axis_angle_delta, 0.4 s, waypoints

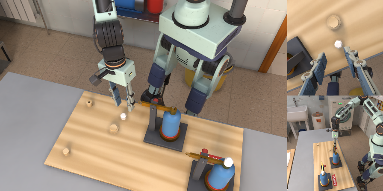R 463 45 957, 1 12 -99, 20 -97 -12, 42. Camera 820 450 1687, -46 -41 -79, -66 75 0

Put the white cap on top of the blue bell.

position: 0.9 -0.1 -5.5; rotation: -1.00 0.07 -0.06 7.3
